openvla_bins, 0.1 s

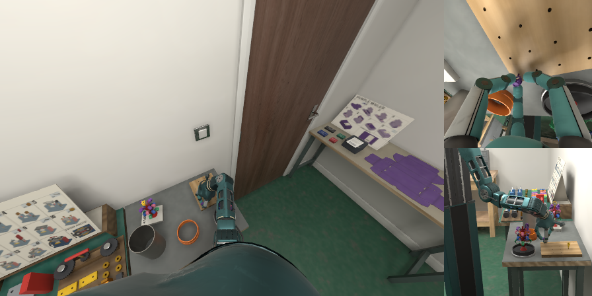R -104 305 851, -23 78 59, 89 42 -20, 16, tips 0 -13 153, 17 10 152, -14 8 153. Base. Head 20 47. Camera 880, 0 -68 -73

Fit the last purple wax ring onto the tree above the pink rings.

128 126 125 128 128 128 3 128 128 128 128 128 128 128 128 128 128 128 128 128 128
